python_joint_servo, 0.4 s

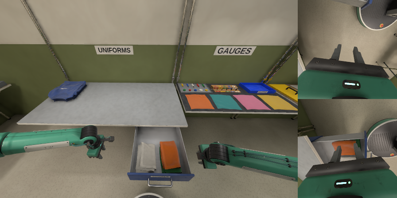R joints 46 72 -89 133 36 -66 -16, 373 -312 889, 26 -1 -97, -97 2 -26, 41. L joints 72 64 -107 127 -117 70 -23, 392 292 910, -1 0 -100, -100 2 1, 40. Torso joints 761. Base. Head 0 40. Camera 137 1 1562, 77 0 -64, 0 -100 0
right.servo_j([0.810, 1.261, -1.555, 2.323, 0.625, -1.156, -0.277])
right.gripper.move(0.041)
left.servo_j([1.265, 1.123, -1.866, 2.210, -2.038, 1.216, -0.397])
left.gripper.move(0.040)
torso.move(0.761)
base.move(0.000, 0.000, 0.000)
head.move(0.001, 0.697)

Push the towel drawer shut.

right.servo_j([0.813, 1.257, -1.554, 2.311, 0.635, -1.151, -0.286])
left.servo_j([1.265, 1.114, -1.864, 2.199, -2.031, 1.217, -0.400])
base.move(-0.059, 0.043, -0.001)
